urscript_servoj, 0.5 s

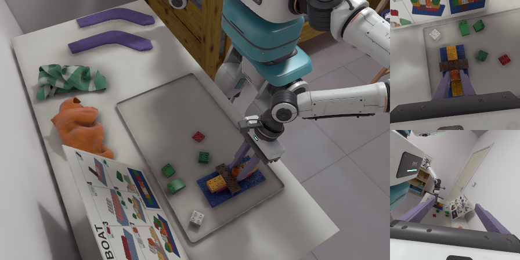R joints 21 26 34 125 -63 98 -47, 346 -195 396, 21 97 -7, 91 -17 38, 128. L joints 64 95 -88 131 -120 55 44, 369 391 58, 36 -1 -93, -2 -100 0, 29. Torso joints 336. Base. Camera 668 667 814, -28 -50 -82, -88 48 0
servoj([0.3649, 0.4476, 0.5850, 2.1806, -1.0920, 1.7097, -0.8124]) # right
rq_move(0) # right
servoj([1.1180, 1.6540, -1.5371, 2.2784, -2.0911, 0.9565, 0.7732]) # left
rq_move(196) # left
set_torso([0.336])
set_base([0.000, 0.000, 0.0000])

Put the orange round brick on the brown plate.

servoj([0.3700, 0.4482, 0.5757, 2.1777, -1.0984, 1.7067, -0.8114]) # right
servoj([1.0915, 1.6273, -1.5614, 2.2480, -2.1291, 0.9220, 0.7917]) # left
rq_move(216) # left
set_base([0.000, 0.000, -0.0001])
